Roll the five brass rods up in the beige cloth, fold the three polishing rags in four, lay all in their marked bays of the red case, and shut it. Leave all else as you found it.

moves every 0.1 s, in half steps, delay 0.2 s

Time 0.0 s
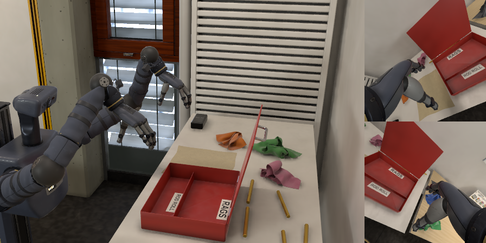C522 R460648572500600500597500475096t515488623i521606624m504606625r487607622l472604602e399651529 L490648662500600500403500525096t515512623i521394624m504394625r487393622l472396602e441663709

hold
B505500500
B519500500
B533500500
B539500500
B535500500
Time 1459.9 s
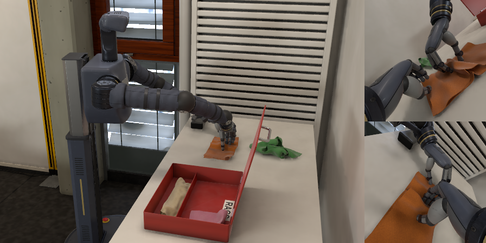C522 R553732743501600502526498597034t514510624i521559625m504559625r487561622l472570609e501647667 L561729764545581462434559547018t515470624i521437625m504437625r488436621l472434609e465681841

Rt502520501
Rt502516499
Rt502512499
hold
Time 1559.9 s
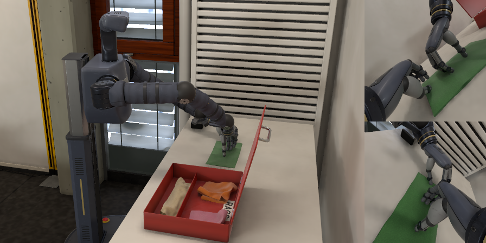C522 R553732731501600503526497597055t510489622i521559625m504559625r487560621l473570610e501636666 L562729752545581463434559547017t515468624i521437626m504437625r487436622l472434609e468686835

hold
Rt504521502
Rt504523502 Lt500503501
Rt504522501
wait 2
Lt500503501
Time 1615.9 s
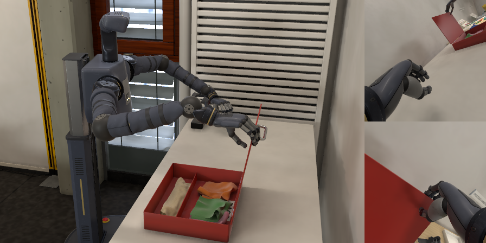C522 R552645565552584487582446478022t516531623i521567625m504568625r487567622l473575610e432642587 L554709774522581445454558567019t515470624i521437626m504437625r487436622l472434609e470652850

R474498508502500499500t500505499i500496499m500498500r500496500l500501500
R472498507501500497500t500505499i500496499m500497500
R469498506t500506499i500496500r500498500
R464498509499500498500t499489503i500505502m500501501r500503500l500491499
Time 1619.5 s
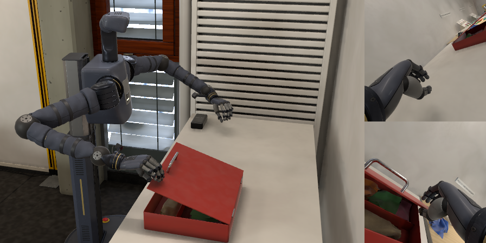C522 R475692585566573482570431481021t515529624i521565625m504565625r487565622l472568609e353656621 L554709774522581445454558567019t515470624i521437626m504437625r487436622l472434609e470652850

R495516503
R497506502t500503499
hold
R500498500
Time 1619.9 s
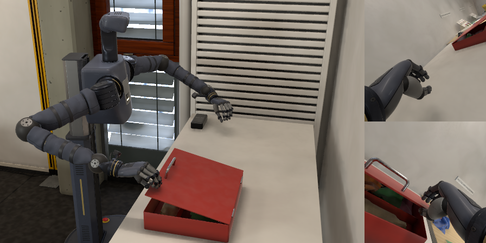C522 R474698586567572482569430481021t515529625i521565625m504565625r487565622l472568609e352659623 L554709774522581445454558567019t515470624i521437626m504437625r487436622l472434609e470652850

Rt500503499
R500500500
R498508501
R498516501499500498500t500503499
R498526501
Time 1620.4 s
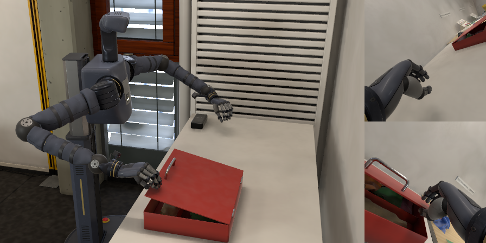C522 R473699585567572482570431481022t515528625i521565625m504565625r487565622l472568609e353659623 L554709774522581445454558567019t515470624i521437626m504437625r487436622l472434609e470652850

R498532501499500498500
R498530501
R498526501
R497520502t500505499
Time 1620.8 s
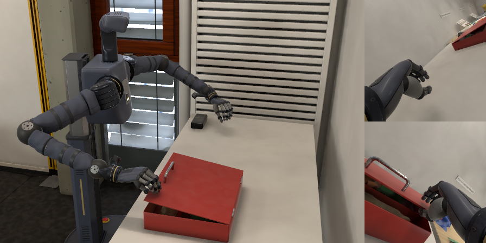C522 R473704586568571482569429482023t515527624i521565625m504565625r487565622l472568609e353664624 L554709774522581445454558567019t515470624i521437626m504437625r487436622l472434609e470652850

R494514501500500500500
R492506502t500506499e497492499
R490502503e496486498
R489500504e496484498
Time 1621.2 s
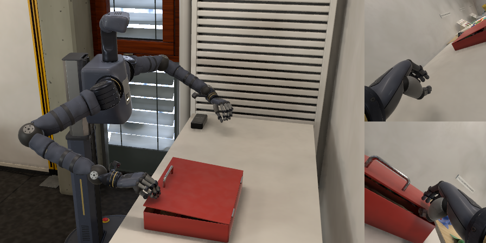C522 R472709586568571482568429482023t515528624i521565625m504565625r487565622l472568609e353666625 L554709774522581445454558567019t515470624i521437626m504437625r487436622l472434609e470652850

R488502502500500500500e495484499
R490500503e497488499
R490500503e494486501
R490502503t501503499
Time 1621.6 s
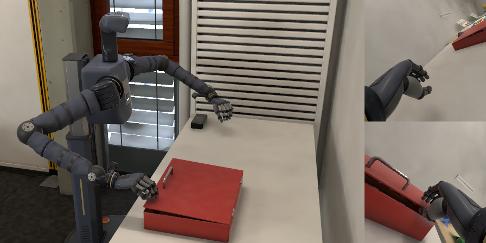C522 R470710586569570482568429482021t515529624i521565625m504565625r487565622l472568609e352663625 L554709774522581445454558567019t515470624i521437626m504437625r487436622l472434609e470652850

R490502503
R492502502
R492504502t500499500
R494504501t500497501e500488496
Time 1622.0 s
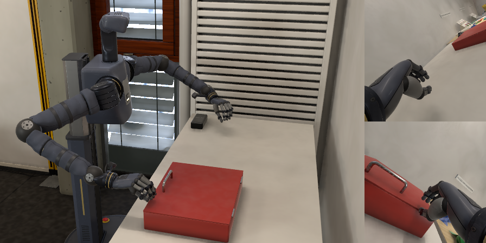C522 R468710587569570482568429482020t515531624i521565625m504565625r487565622l472568609e352661625 L554709774522581445454558567019t515470624i521437626m504437625r487436622l472434609e470652850

R496502500e501490495
Rt500498501
hold
hold
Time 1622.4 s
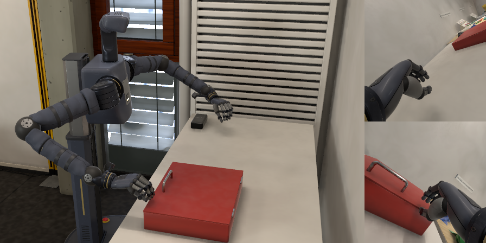C522 R467711587569570482568429482021t515529624i521565625m504565625r487565622l472568609e351659625 L554709774522581445454558567019t515470624i521437626m504437625r487436622l472434609e470652850

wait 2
Le498506501
Le492518502
Le488528502
Le487532501
Le484536500
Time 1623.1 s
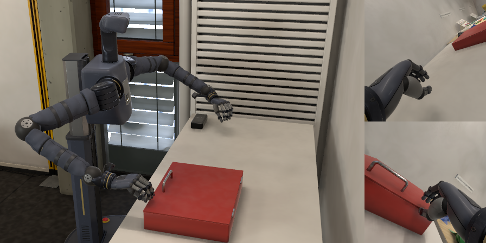C522 R467711587568571482568429482022t515528625i521565625m504565625r487565622l472568609e351660625 L554709774522581445454558567019t515470624i521437626m504437625r487436622l472434609e470654850

Le487534498
Le486536496
Le488536495
Le487538494
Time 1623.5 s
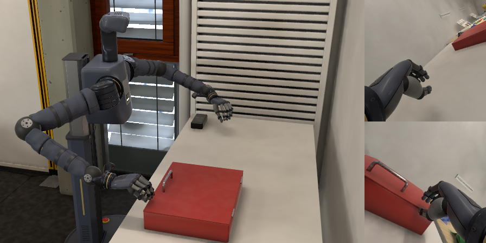C522 R467711587569571482568429482022t515528625i521565625m504565625r487565622l472568609e351659625 L554709774522581445454558567019t515470624i521437626m504437625r487436622l472434609e467661850

Le486540492
Le490538490
Le489540488
Le488544484
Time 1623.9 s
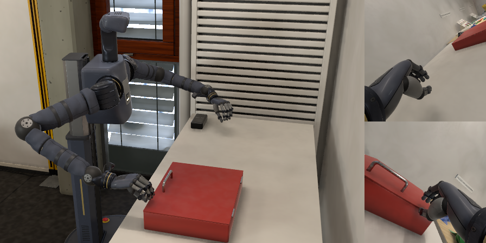C522 R467711587569571482568429482022t515528625i521565625m504565625r487565622l472568609e351659625 L554709774522581445454558567019t515470624i521437626m504437625r487436622l472434609e464670848

Le489546481
Le490546478
Le490550474
Le491552468
